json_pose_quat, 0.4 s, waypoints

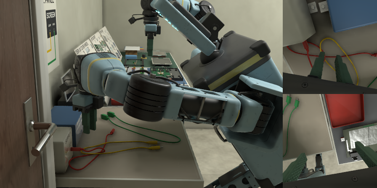R 355 -320 1069, 0 0 -100, 0 -100 0, 110. L 562 126 883, 0 1 -100, -45 -89 -1, 24. Base. Camera 414 1058 1289, -2 -96 -29, -100 1 2
{"right": {"position": [0.355, -0.320, 1.069], "rotation": [0.000, -1.000, 0.000, 0.000], "gripper": 0.110}, "left": {"position": [0.562, 0.126, 0.883], "rotation": [0.006, -0.972, 0.233, -0.001], "gripper": 0.024}, "base": [0.000, 0.000, 0.000]}

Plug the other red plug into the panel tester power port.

{"left": {"position": [0.527, 0.043, 0.880], "rotation": [0.002, -0.842, 0.540, -0.001], "gripper": 0.027}}
